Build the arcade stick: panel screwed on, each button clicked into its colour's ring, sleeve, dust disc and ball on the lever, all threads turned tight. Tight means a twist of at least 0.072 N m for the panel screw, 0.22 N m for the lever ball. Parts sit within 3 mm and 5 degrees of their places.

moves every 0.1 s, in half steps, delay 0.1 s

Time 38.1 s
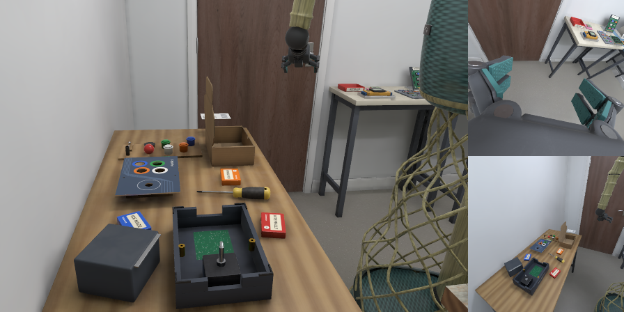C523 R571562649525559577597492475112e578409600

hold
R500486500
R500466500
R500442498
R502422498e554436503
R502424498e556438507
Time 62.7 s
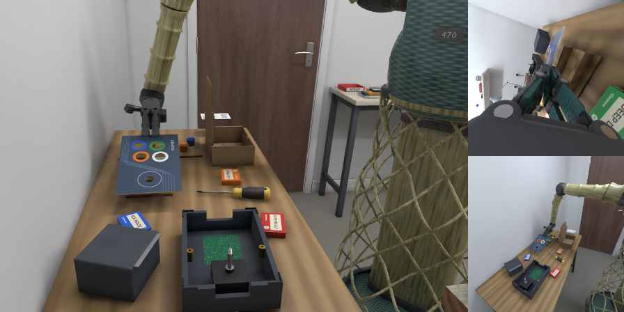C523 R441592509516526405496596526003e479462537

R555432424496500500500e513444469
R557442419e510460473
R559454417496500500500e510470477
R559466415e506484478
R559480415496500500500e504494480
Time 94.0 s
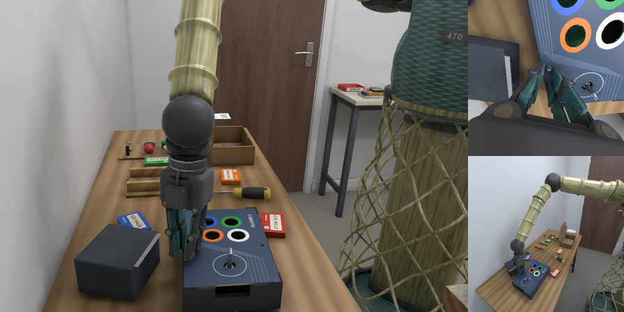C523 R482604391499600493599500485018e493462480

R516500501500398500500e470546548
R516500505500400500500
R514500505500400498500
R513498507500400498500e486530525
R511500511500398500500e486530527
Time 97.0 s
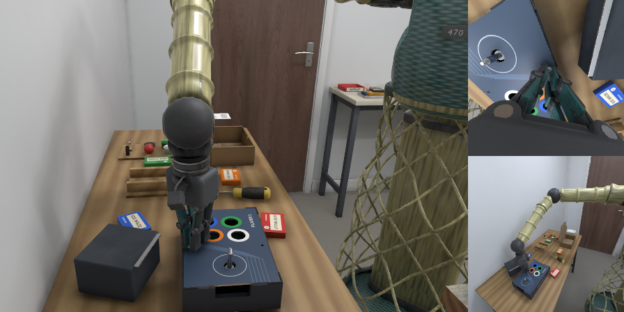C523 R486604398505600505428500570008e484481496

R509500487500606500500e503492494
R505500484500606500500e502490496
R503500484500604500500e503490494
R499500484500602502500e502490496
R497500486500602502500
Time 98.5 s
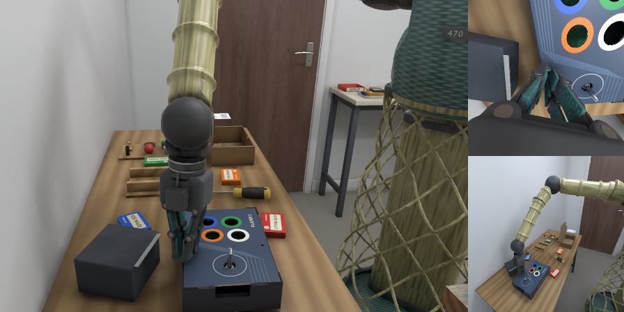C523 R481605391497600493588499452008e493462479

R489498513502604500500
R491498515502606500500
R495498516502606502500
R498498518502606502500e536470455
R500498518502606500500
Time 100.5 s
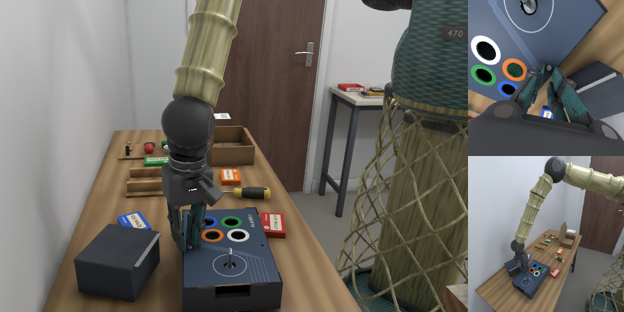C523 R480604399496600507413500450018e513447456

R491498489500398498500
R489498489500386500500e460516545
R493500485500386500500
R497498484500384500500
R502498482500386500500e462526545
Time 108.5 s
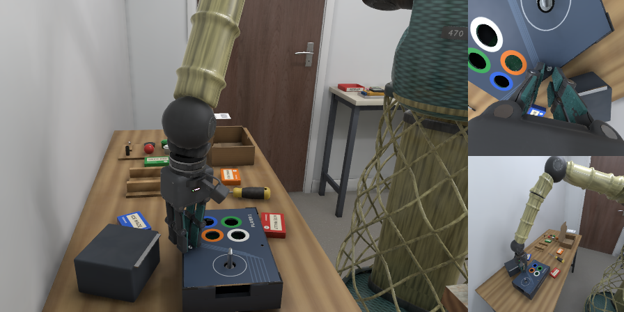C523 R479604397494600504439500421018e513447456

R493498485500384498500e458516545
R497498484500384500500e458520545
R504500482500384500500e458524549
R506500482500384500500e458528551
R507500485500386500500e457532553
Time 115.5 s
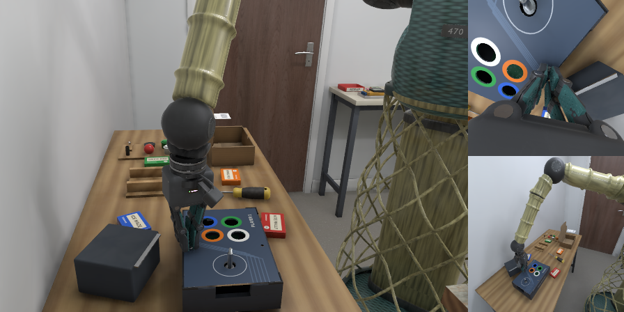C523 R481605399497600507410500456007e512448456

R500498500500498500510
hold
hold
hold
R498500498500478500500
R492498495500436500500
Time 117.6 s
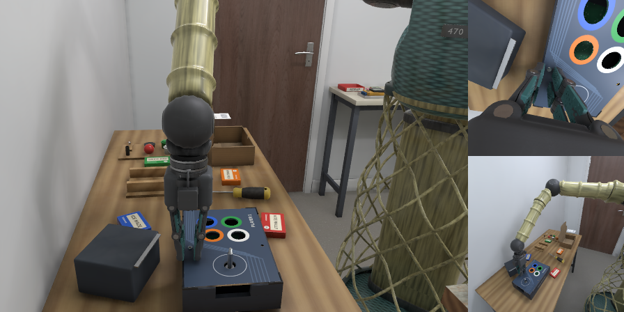C523 R484604391502600493597500526018e488470488

R513500507500398498500e488530523
R513500509500398498500e490526521
R511500513500398500500e493520515
R507500513500398500500e495516510
R505500514500396500500e495516510
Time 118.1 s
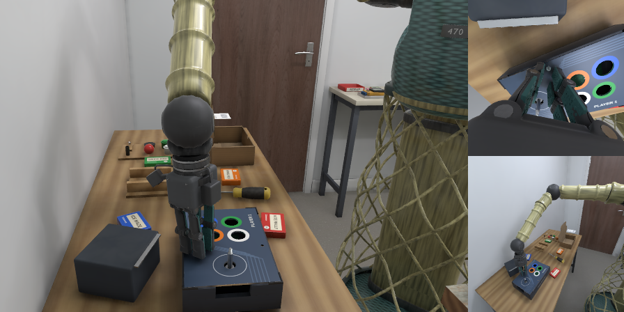C523 R487604394507600497535500594018e485476492

R501500514500394500500e495516514
R499500514500406500500e495516512
R499500508500446500500e498510504
Re500502498
hold
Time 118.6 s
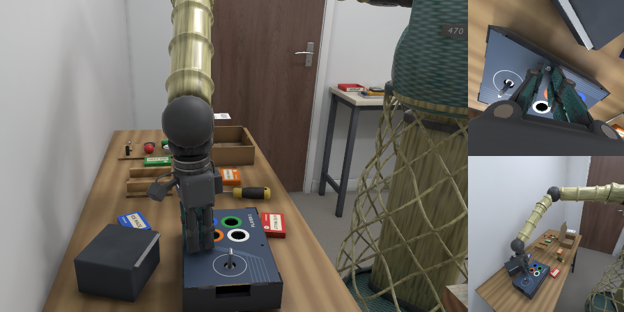C523 R486604397507600502464500593018e484479495

hold
hold
R502504500
R502508500
hold
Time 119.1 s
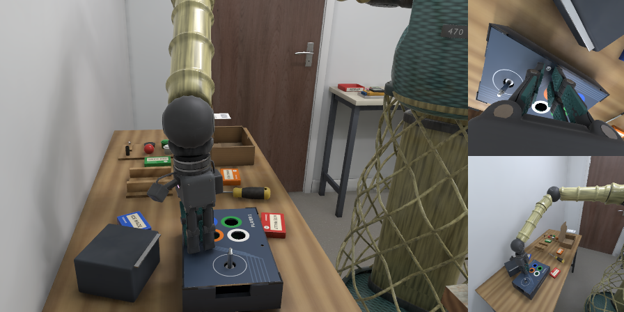C523 R487604397507600502464500593018e484479494

R500504500500500500491
R500502498500506498491
R500504496502518498492
R503502492502550500500
R501502488500582500500e503492494
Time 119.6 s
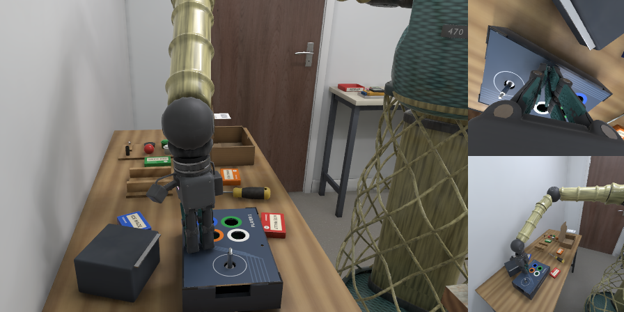C523 R487605396507600502474500596009e485478493

R499502486500600500500e503492494
R497502486500602500500e505486492
R495502488500602500500e505484490
R491502487500602500500e507480485
R489502489500602500500e510474483
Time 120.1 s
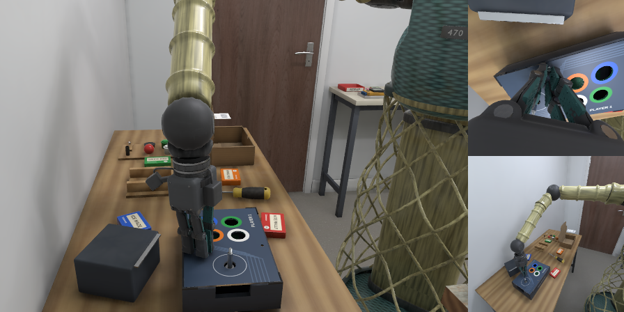C523 R486605392506600496560500580009e486474490

R489502493500602502500e510476481
R486502495500602502500e510476483
R486502497500602502500
R484502501500602500500
R486502503500604500500e519468469
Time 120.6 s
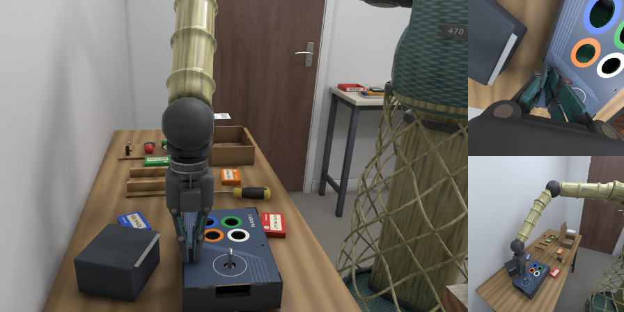C523 R483605391500600493600500497009e490467484

R485502507500602502500e519470469
R487502509500602502500e521470468
R489502511500602502500e523470466
R491502513500602502500
R493502515500602502500
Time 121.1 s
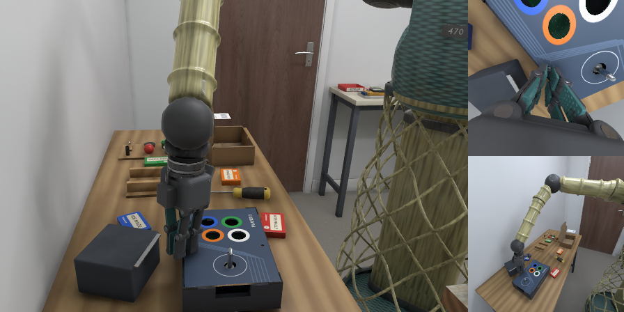C523 R479605392494600495555499417009e495459476

R495502516500602500500e529472460
R499502516502602500500e529478460
R501502516502602500500e529478464
R505500514502602502500e531478463
R509500515502602502500e531480463
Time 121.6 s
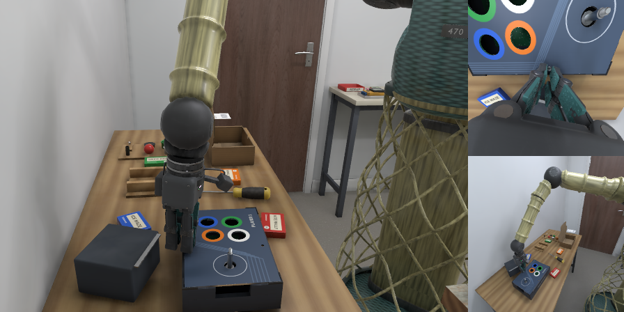C523 R479605396494600502464500407009e503452466

R511500511502600500500e531484463
R511500509500594500500e529486466
R508500505500560502500e518492479
Re507498491
R500500500
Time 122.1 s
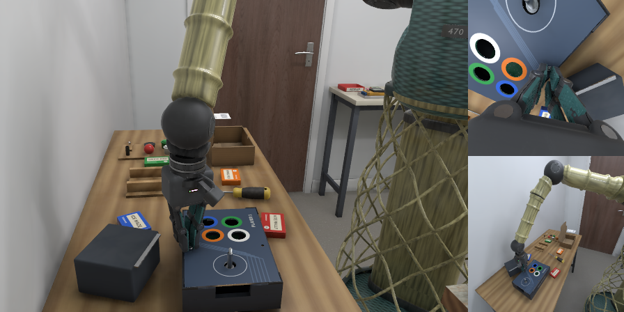C523 R481605399496600506410499456009e508449460

hold
R500500500500500500511
hold
hold
hold
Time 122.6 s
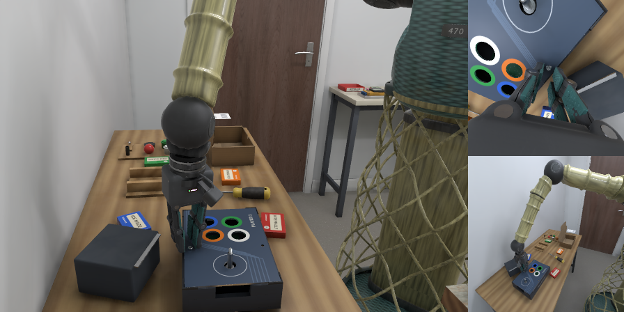C523 R481605399496600506410500456020e508449460

R500498502
R495482514502496500500
R487468531502492500500
R473472560500484500500
R461490585500478500500
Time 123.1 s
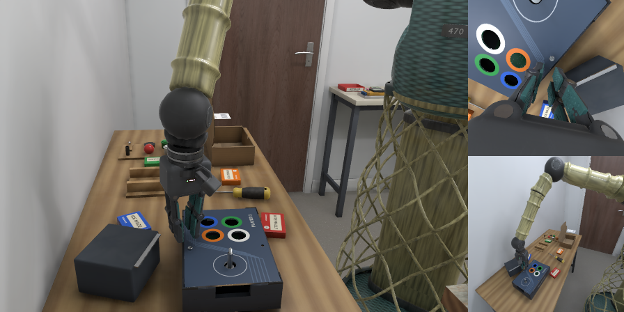C523 R477600406496600506413500450020e506443466

R455502599500476498500e457486577
R456502597500474498500e457490581
R456500597500474500500e461490579
R458498597502476500500e465492575
R458498597502476500500e467494577
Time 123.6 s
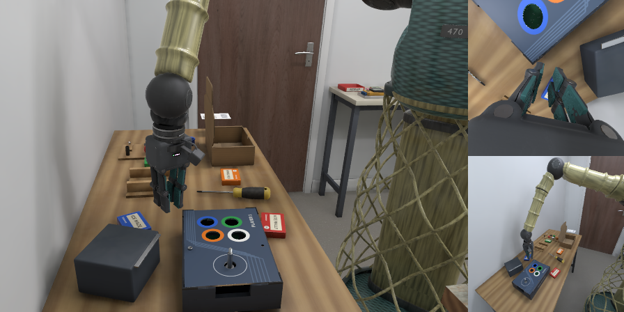C523 R465600432495600505427500431020e495440486

R458500597500476500500e469496582
R456502597500476500500e471498584
R456500597500474500500e473500586
R456500597502474500500e476500588
R456500595500476500500e478504590
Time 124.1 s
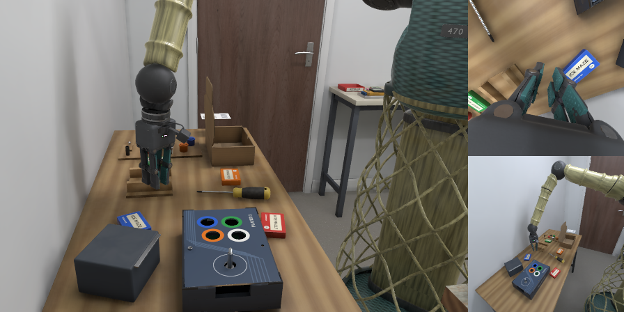C523 R452600458494600504446500416020e487440510

R458500597500476500500e482506595
R458500597502476500500e484510597
R458500597502476500500e487512599
R458500597500474500500e491514600
R458500597500474500500e495516600
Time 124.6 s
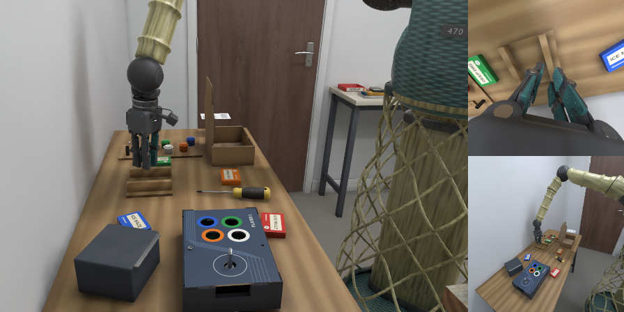C523 R440601484493600502467500406020e483443537

R456498595500476502500e499518602
R456500595502476502500e501524600
R458500595502476500500e506526597
R458500595500476500500e510528595
R456500597500476500500e514532596
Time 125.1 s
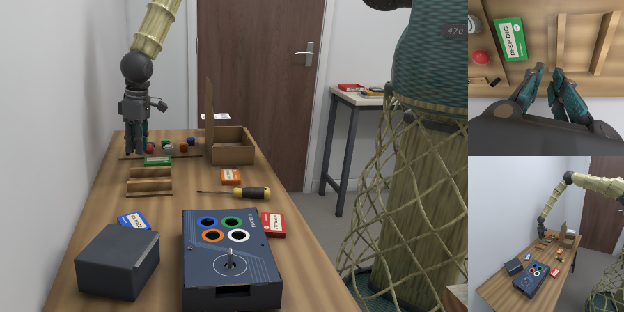C523 R428601510493600500489500401020e484449565

R458500597500474500500e516534592
R456498595502474500500e519536586
R456500595502476502500e521536580
R458500595500476502500e523540578
R460498595500476500500e524542572
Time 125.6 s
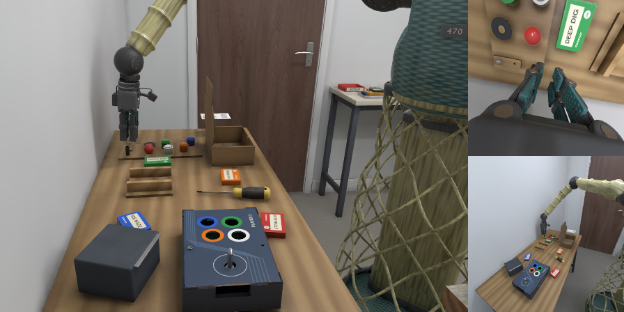C523 R415601536493600498513499401020e489460589

R460498593502476500500e521548562
R465504585502478502500
R470508570502480502500
R484518545502486502500
R498524518
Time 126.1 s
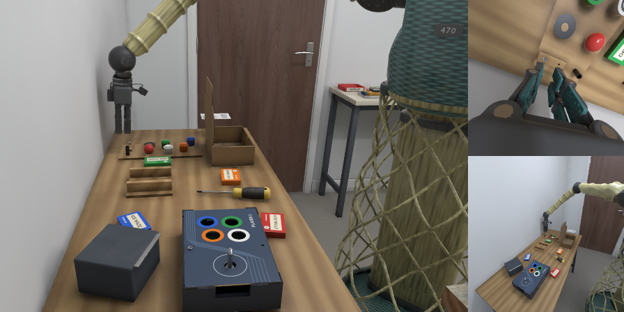C523 R404605558494600497532499405020e493469601

R510514501502498502500
hold
hold
hold
hold
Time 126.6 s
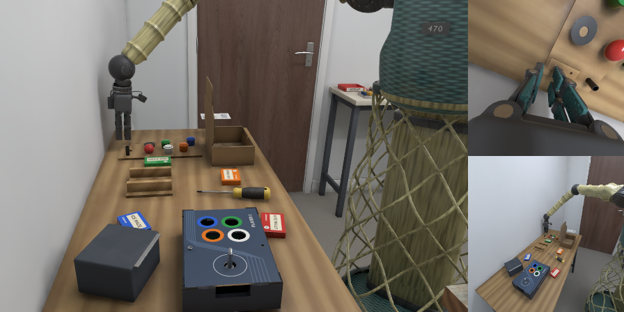C523 R405614562496600500532501405019e494469601

hold
R533492539504502500500e508570527
R526490544504504500500e510572529
R525496556504502500500e513570531
R501494556
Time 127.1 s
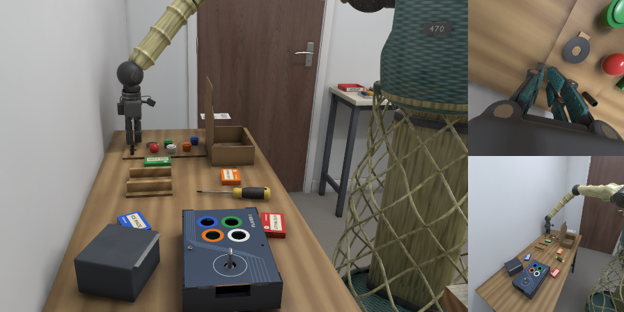C523 R413617565497600505533506406016e496473605

hold
R483496537498502500500e503552512
hold
hold
R504510518
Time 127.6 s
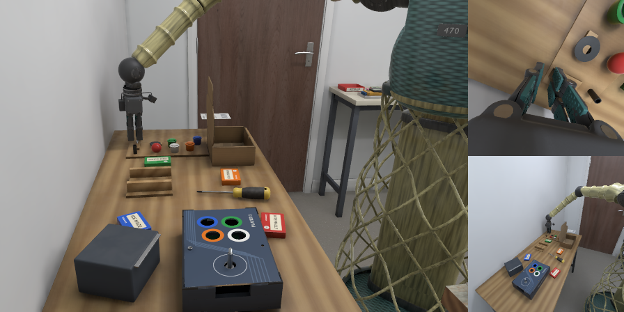C523 R412614568497600504532504406020e497478608

hold
hold
hold
R495480488496500502500e493480487
R482458470492500505500e493466485
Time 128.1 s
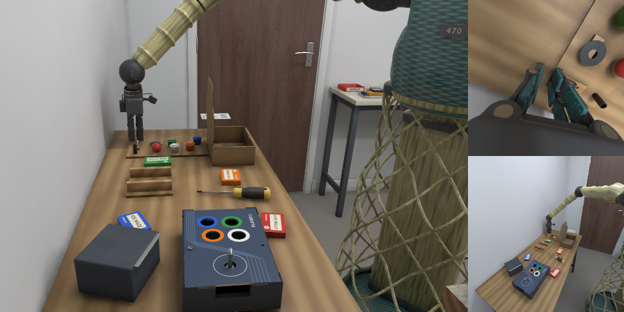C523 R411615569497600502532503405020e496477606

R477446460491500509500e497476494
R485452463493502507500e505498506
R499462470496500506500e505512508
Re501524506
R519484488
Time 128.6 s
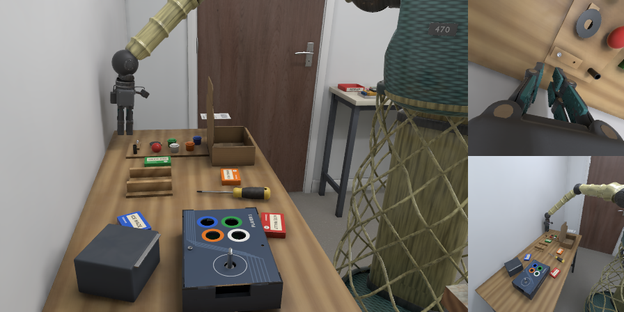C523 R404608564493600496531499405020e496468605

hold
hold
hold
R557498519508490495500e499548510
R564482522510482495500e499528506
